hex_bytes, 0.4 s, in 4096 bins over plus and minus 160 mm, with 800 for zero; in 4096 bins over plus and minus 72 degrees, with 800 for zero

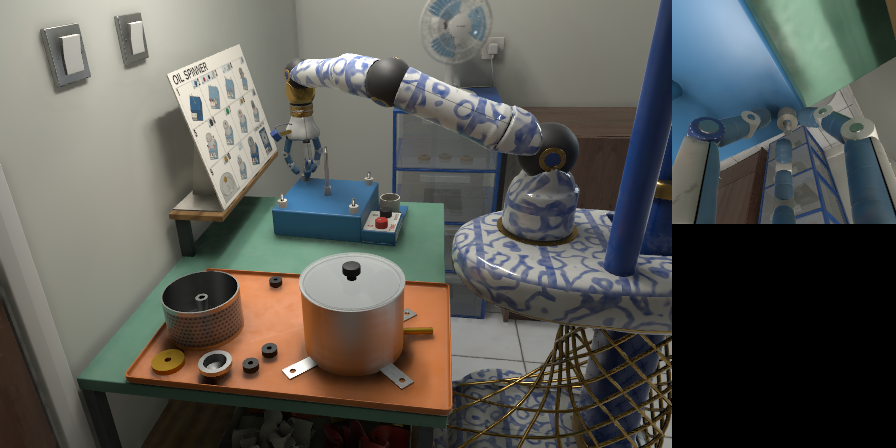R -100 489 1329, 0 100 0, -26 0 97, 31, tips 0 -24 147, 21 12 147, -20 12 147. Base. Camera 594, -2 44 90, 100 4 0

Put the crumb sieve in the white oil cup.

95150E58A7FD7F876E8E380076D7FE8808487FE78483E7FA800800800
